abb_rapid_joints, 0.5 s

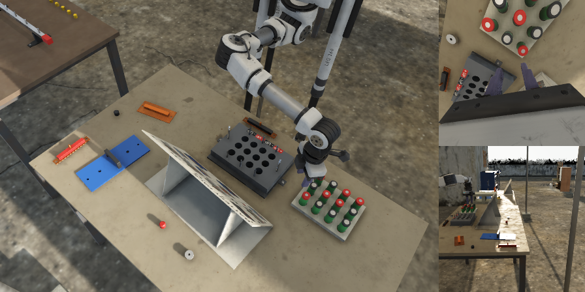R joints 23 104 -95 95 -77 84 -52, 727 221 931, 0 -1 -100, 84 54 -1, 38. Torso joints 623. Base. Camera 1340 180 1839, -54 -22 -81, -42 91 3
MoveAbsJ [23.0,103.9,-95.4,95.1,-76.7,84.1,-52.2], vmax, fine, tool0;
g_MoveTo 38.4;
Set_torso [623.4];
Set_base [0.0,0.0,0.0];

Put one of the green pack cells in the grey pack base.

MoveAbsJ [17.0,100.9,-98.6,88.3,-79.3,82.2,-50.3], vmax, fine, tool0;
Set_base [0.0,0.1,0.0];
